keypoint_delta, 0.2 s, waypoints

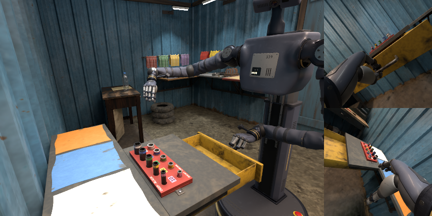R -68 255 1006, -3 94 -34, -8 -34 -94, 96, tips 15 -12 123, 21 106 124, 4 106 125, -13 107 122, -28 104 102. L 322 479 757, -61 71 -35, 62 70 35, 0, tips 15 -41 123, 23 -51 125, 8 -50 123, -10 -43 55, -22 -42 50. Base. Camera 1207, -2 29 96, 100 5 0

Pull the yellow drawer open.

R501500500499499500499499500t500500500i500500500r500500500l500500500 L513496507500500501500500501t504470484i496519491m497510494r500501500l500500500 B500500500
